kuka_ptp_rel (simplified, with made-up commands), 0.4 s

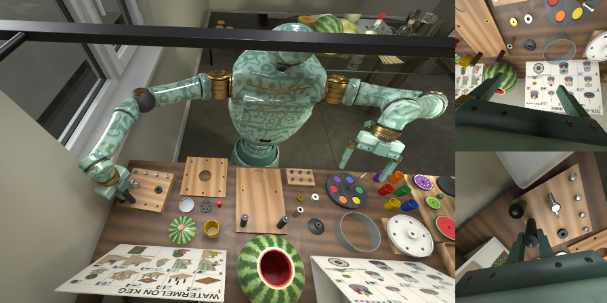R joints 116 67 -108 62 -117 106 71, 522 -579 137, 1 -1 -100, -94 35 -1, 25. L joints 123 66 -80 126 127 -104 74, 473 248 308, 48 -16 -86, 34 94 1, 110. Torso joints 249. Base. Camera 810 -176 877, -56 -2 -83, -5 100 1

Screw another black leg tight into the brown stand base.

R: PTP_REL {A1 7.42, A2 1.84, A3 -4.20, A4 14.85, A5 -0.60, A6 2.94, A7 -14.06}
R: GRIP(13.7)
L: PTP_REL {A1 -0.10, A2 -0.08, A3 -0.05, A4 -0.03, A5 -0.13, A6 0.07, A7 0.00}
